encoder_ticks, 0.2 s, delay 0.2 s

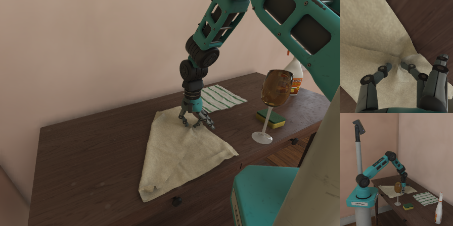R joints -36 50 101 0 28 134, 426 298 21, 0 1 -100, -13 -99 -1, 18, tips 0 -17 122, 19 82 112, 0 16 123, -19 86 109. Camera -189 307 452, 85 10 -52, 10 -99 -3
1638,2622,3195,2043,2369,3570,18,0,-17,122,19,82,112,0,16,123,-19,86,109

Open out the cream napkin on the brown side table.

1640,2627,3192,2043,2367,3568,18,0,-17,122,19,84,111,0,15,123,-19,85,109
